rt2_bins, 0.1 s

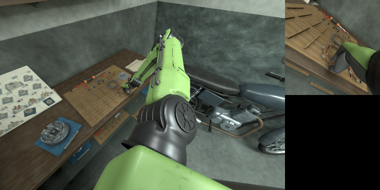R 404 -476 26, 0 -1 -100, 97 -26 0, 3, tips 15 33 124, 16 59 125, 7 44 67, -10 41 59. Base. Head -66 52. Camera 80 -69 647, 25 -56 -79, -91 -41 0

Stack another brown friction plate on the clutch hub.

0 128 128 135 128 128 128 255 128 128 128 128 128 128 128 128 127 128 128 128 128 128 128 128 128
